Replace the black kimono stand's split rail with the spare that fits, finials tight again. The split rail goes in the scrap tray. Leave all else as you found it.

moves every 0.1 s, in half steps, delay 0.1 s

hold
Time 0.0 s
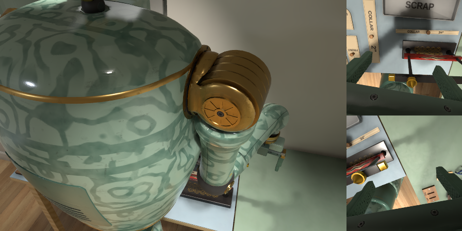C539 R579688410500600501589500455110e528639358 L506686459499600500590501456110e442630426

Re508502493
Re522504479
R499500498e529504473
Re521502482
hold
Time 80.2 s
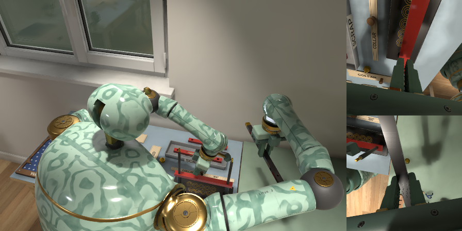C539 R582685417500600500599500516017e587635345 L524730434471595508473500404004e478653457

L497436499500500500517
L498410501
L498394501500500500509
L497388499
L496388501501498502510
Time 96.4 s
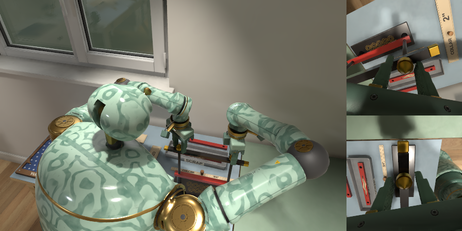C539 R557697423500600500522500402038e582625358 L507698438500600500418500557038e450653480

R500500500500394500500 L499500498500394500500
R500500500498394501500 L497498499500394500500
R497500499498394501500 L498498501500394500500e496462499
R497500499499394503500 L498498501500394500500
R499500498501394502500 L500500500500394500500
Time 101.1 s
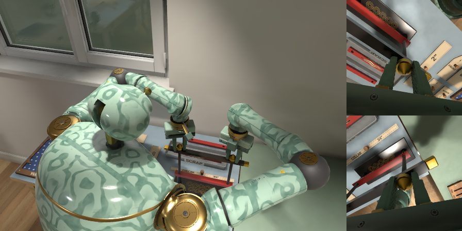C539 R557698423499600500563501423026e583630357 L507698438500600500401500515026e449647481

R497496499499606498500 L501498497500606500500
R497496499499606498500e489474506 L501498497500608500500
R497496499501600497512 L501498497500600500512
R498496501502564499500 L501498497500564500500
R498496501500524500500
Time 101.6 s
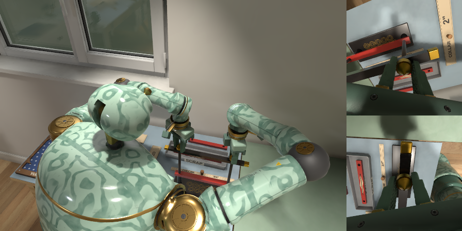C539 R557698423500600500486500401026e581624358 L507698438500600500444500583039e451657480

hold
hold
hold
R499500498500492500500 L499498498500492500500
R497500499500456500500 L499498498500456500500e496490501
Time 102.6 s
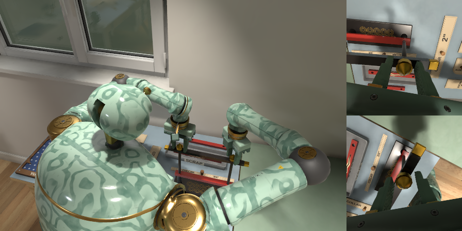C539 R557697423500600500557500418038e584631357 L507698438500600500402500522038e449646481

R500498500500394500500 L499498498502394499500
R498498501500394500500 L499498498500394500500
R497498499500392500500 L500496500500392500500
R497500499498394501500 L498498501500394500500
R499500498498394501500 L497498499500394500500e499464492
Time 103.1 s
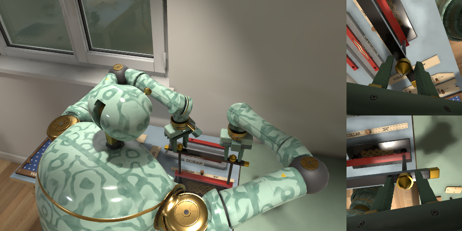C539 R557697423500600500600500502038e585639357 L507698438500600500428500431038e449635479

R500500500499394503500 L500498500500394500500
R500500500501394502500 L500498500500394500500
R497500499500394500500 L500498500500394500500
R497498499500394500500 L499498498499394498500
R497498499500392500500 L497498499502394499500
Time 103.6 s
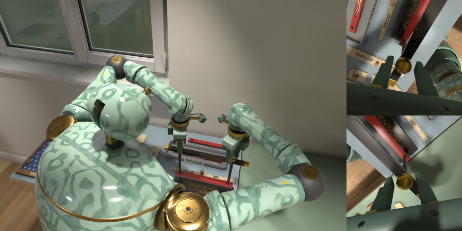C539 R557697423500600500554500584038e586647357 L507698438500600500516500401038e449624476

R500498500500392500500 L497498499500394500500
R499500498498394501500 L500498500500392500500
R497500499498394501500e498536505 L500498500500394500500
R498500501501394502500 L498498501502394499500
R500498500501394502500 L498498501502394499500
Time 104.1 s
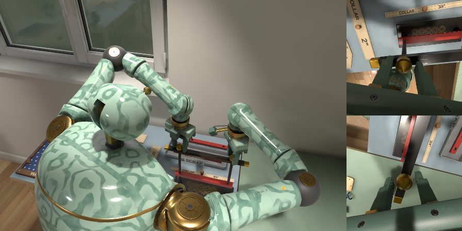C539 R557697423500600500460500592038e585656358 L507698438500600500591500458038e450612469

R499498498500400500500 L499498498500400500500
R497500499500436500500 L500498500499438498500
R498500501 L498498501499478498500
L498500501500496500500
R500498500500502500462 L499500498500500500462
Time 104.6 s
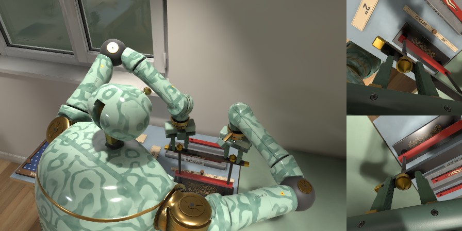C539 R557697423500600500417500555038e585659359 L507697438500600500599500515038e451606464

hold
R499500498500500500500
hold
hold
hold
R497500499500544500500 L499498498500544500500
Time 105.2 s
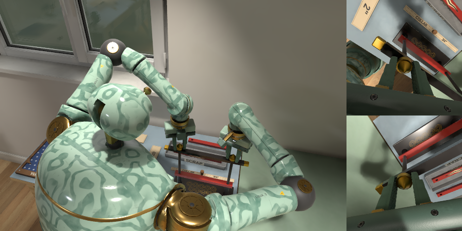C539 R557697423500600500417500556026e585659359 L507698438500600500599500515026e451606464

R497500499500588500500 L499498498500588500500
R497500499500606500500e503472497 L500498500500606500500
R497500499499606498500 L502498499498608501500
R497498499499606498500 L501498497498608501500
R499498498499606498500 L501498497500606500500
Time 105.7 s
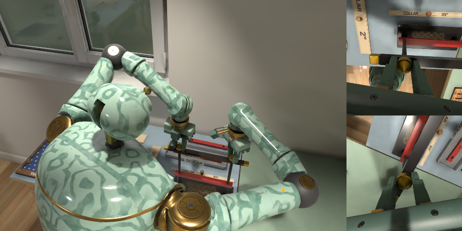C539 R557697423500600500481500598026e586652358 L507698438500600500580500440026e449617472

R499498498500608500500 L501498497500606500500
R499498498500606500500 L502498499500606500500
R499498498499606498500 L502498499498608501500
R499498498499606498500e498474501 L501498497498608501500
R497498499501606497500 L501498496498606501500
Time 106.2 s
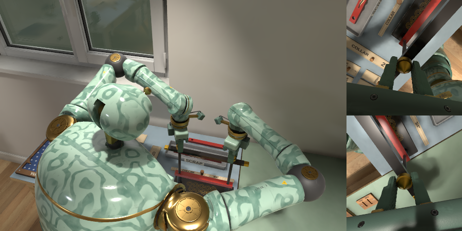C539 R557697423500600500571500570026e586643357 L507698439500600500495500400026e449628477

R497498499502608499500 L501498497500606500500
R497498499502608499500 L501498497497608499500
R497498499502606499500 L501498497497608499500e500552511
R497498499501606497500 L501498497498606501500
R497498499501606497500 L501498497500606500500
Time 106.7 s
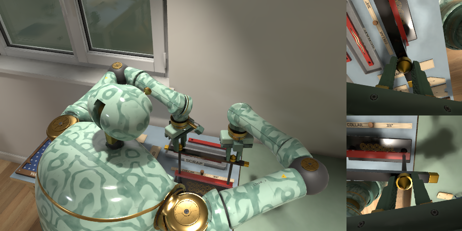C539 R557697423500600500598500480026e585635357 L507698439500600500414500448026e449640480

R497498499501606497500 L501498496500608500500
R497498499501606497500 L501498496500608500500
R497498499500606500500 L501496497498608501500e506550500
R497498499500606500500 L503496497498608501500
R498498501499608498500 L503498497499608498500
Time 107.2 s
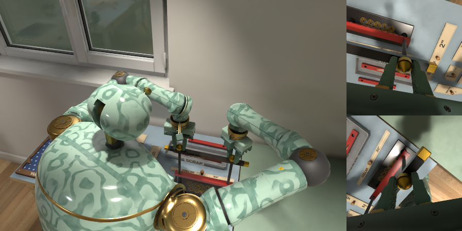C539 R557698423500600500529500404026e582627357 L507698439499600500414499551026e450652480

R498498501501600497512 L503498497499600498512
R498498501502564499500 L501498497499564498500
hold
hold
R497498499500492500500 L499498498500492500500
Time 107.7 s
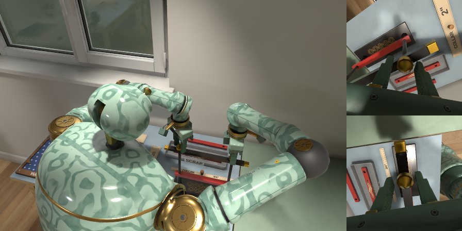C539 R557697423500600500482500402038e580623358 L507698438500600500447500585038e450657480

R497498499498456501500 L499498498500456500500
R499500498498416501500 L500500500500418500500e497470503
R499500498500398500500 L500500500500398500500
R500500500500394500500 L500498500500394500500
R500498500500394500500 L497498499500392500500e497458499
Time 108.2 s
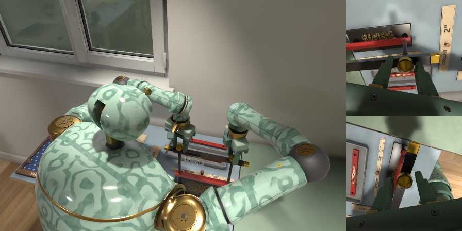C539 R557697423500600500540500408038e583629357 L508698438500600500409500541038e450649481

R497500499498392501500 L497498499500392500500
R497500499498392501500 L497500499500394500500
R499500498498394501500 L500500500500394500500
R500500500501394502500 L500498500500394500500e500460494
R500500500501394502500 L499498498500394500500
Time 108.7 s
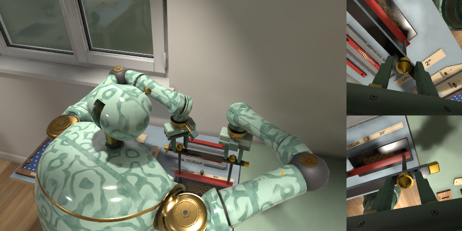C539 R557697423500600500598500483038e585637357 L507698438500600500416500446038e449637480

R499500498500394500500 L497498499500394500500
R497498499500394500500 L498498501500394500500
R498498501498394501500 L500500500500394500500
R500500500498394501500 L499500498500394500500
R500500500500394500500 L497498499500394500500e499460485
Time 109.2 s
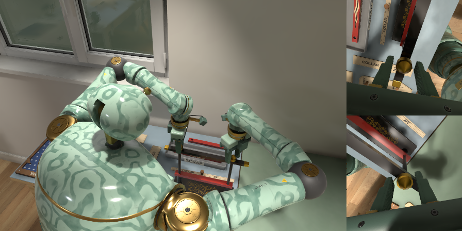C539 R557697423500600500562500578038e586645357 L507698438500600500507500400038e449626476

R497500499501394502500 L497498499500394500500
R497500499501394502500 L500500500502394499500
R499498498500394500500 L500498500502394499500
R499500498500394500500e497536503 L497498499500394500500
R497500499498394501500 L497498499500394500500
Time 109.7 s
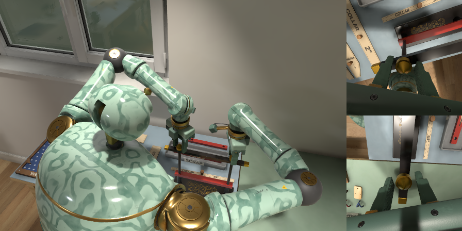C539 R557697423500600500479500598038e586653358 L507698438500600500581500442038e450614470

R498500501498394501500 L500500500500394500500
R498500501500400500500 L500500500502400499500
R500500500501436502500 L500498500502438499500
R499500498500476500500 L497498499499478498500
hold
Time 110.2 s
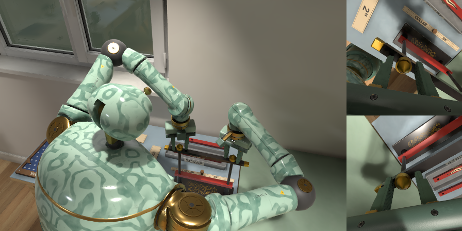C539 R557697423500600500417500555038e585659359 L507698438500600500599500515038e451606464

R498498501500502500462 L498500501500500500462
hold
hold
R497498499500500500500
hold
hold
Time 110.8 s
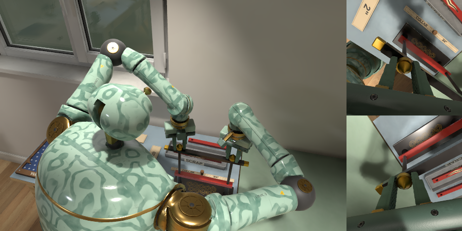C539 R557697423500600500417500556026e585659359 L507698439500600500599500515026e451606464

R497498499500544500500 L501498497500544500500
R497498499502586499500e503480497 L501498497500588500500
R497500499501606497500 L501498497498606501500
R497498499499608498500 L501498497498608501500
R497498499500606500500 L501498497498608501500
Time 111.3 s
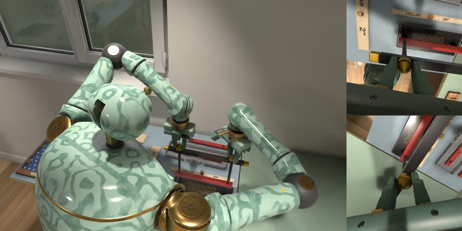C539 R557697423500600500482500598026e586653358 L507698438500600500581500441026e450614471

R497498499500606500500 L501498497500610500500
R499498498499606498500 L502498499498610501500
R499498498499608498500 L502498499498610501500
R499498498499608498500 L502498499500608500500
R499498498501606497500e499478498 L501498497499608498500
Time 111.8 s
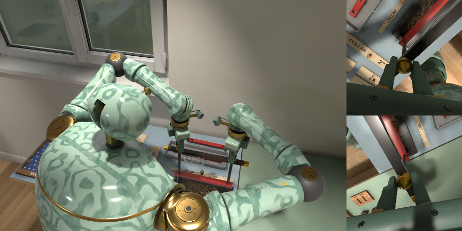C539 R557697423500600500564500577026e586644357 L507698438500600500505500400026e449626477

R499498498501606497500 L501498497497608499500
R500498500501606497500 L501498497498608501500
R500498500501606497500 L502498499498608501500e498550513
R499498498501606497500 L501498497500608500500
R497498499501606497500 L501498497499608498500
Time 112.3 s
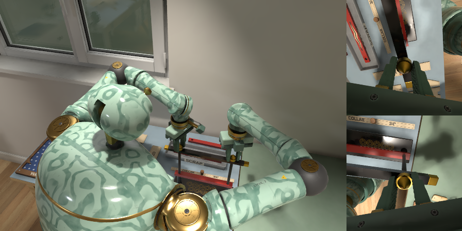C539 R557698423500600500598500480026e585637357 L507698438500600500415500448026e449638480

R497498499501606497500 L501498497498608501500
R498498501501608497500 L502496499498608501500
R498498501501608497500 L502496499497608499500e503550501
R497498499501606497500 L501498497499608498500
R497498499500606500500 L501498497499608498500
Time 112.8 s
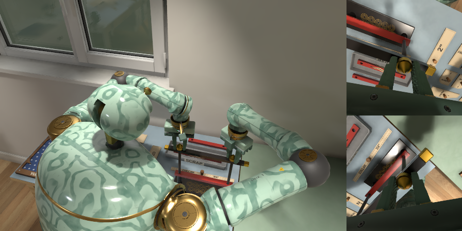C539 R557698423500600500547500412026e583629357 L507698439500600500405500532026e449650481

R497498499500606500500 L503496497500610500500
R498498501500600500512 L504496499500602500512e507544495
R497498499502564499500 L502498499499564498500
L501498497499524498500
R499498498499502498500
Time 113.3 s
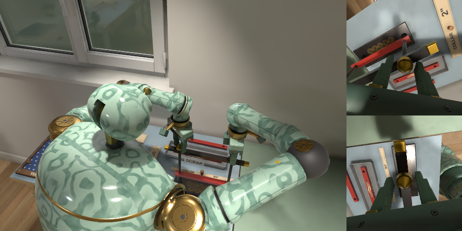C539 R557698423500600501482500402038e581623358 L507698438500600500447500585038e451658480

R500498500497492499500 L499500498500494500500
R500498500498458501500 L500500500500460500500
R498500501501422502500 L498498501500422500500
R499500498501404502500 L500498500500404500500
R499500498500400500500 L500498500500400500500e495464504
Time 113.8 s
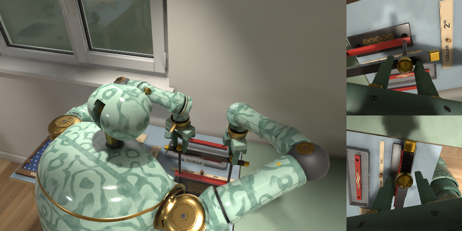C539 R557698423500600500537500407038e582627357 L507698438500600500410500544038e450651480

R500500500500400500500 L500498500500400500500
R498500501498400501500 L497500499500400500500
R499498498498400501500 L497500499500400500500
R499498498500400500500 L497498499500400500500
R499500498500400500500 L500498500500400500500e497466497
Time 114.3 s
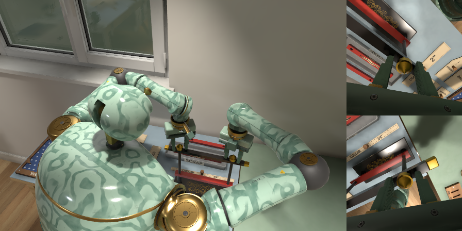C539 R557697423500600500593500464038e585635357 L507698438500600500407500463038e449641480

R497500499498400501500 L500498500500400500500
R498500501498400501500 L500498500500400500500
R498500501501406502500 L499498498500406500500
R499500498500440500500 L499500498500442500500
R499498498500478500500 L499500498500478500500
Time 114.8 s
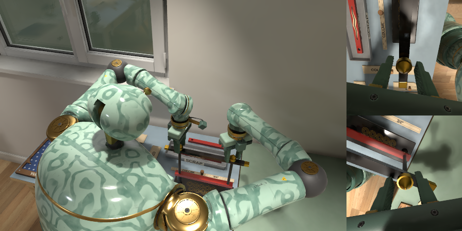C539 R557698423500600500590500543038e586642357 L508698438500600500462500408038e449632478

R500498500
R500498500500502500462 L498498501500500500462
hold
hold
hold
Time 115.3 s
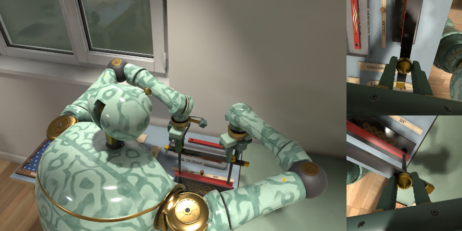C539 R557697423500600500590500544026e586642357 L507698438500600500464500407026e449632478

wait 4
L497498499
hold
hold
R497500499500544500500 L497498497500546500500
R497500499502590499500 L497498497500592500500
R499500498501608497500 L499498498500610500500
R500500500499610498500 L500498500500610500500
R499498498499610498500 L500498500500610500500e502550506
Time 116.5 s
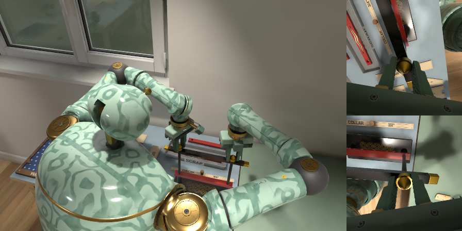C539 R557698423500600500599500484026e585636357 L507698438500600500416500446026e449640480

R499498498501610497500 L501498497500610500500
R499498498501610497500 L501498497500610500500
R499498498501610497500 L501498497498612501500
R498498501499610498500 L501498497498612501500
R498498501499604498500 L501498497500604500500e507546495
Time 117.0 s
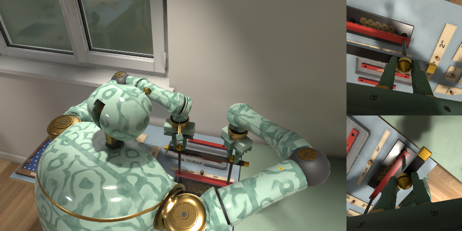C539 R557698423500600500539500408026e582627357 L507698438500600500410500543026e450651481

R498498501499576498500 L501498497500576500500
R497498499502546499500 L503498497499546498500
R497498499502530499500 L503498497499532498500
R498498501500526500500 L503496497500526500500
R498498501500516500500 L501496497500516500500
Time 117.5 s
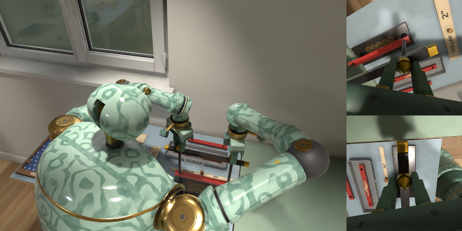C539 R557698423500600500483500401026e580622358 L507698439500600500447500585026e450657480

R496498501 L501498496
hold
hold
R498498501501500502524 L501498496497502499524
hold
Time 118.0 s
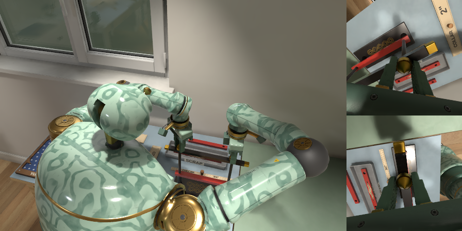C539 R557698423500600500481500402048e580622358 L507698438500600500449500586050e450658480

R498498501500500500500 L499498498500500500500
hold
R499494498 L499496498
R499474498 L499476498
R499450498 L497450499
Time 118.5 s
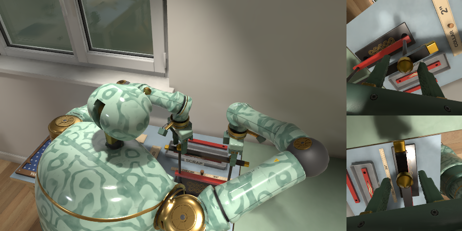C539 R557694423500600500481500402050e580621358 L507695438500600500449500586050e451656480

R503426497 L493426498
R507414491 L486416496
R521416480 L470416494
R532426470 L454424491e470440506
R535442466 L452442491e470452504
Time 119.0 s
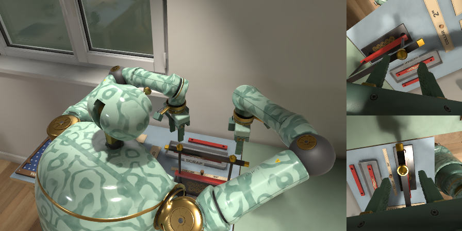C539 R561675419500600500481500402050e578612350 L501676437501600500449500586050e447638481

R529460473 L461460492e473462503
R516478486 L477480495e484478502
Re504506494 Le496494499
hold
L500500500
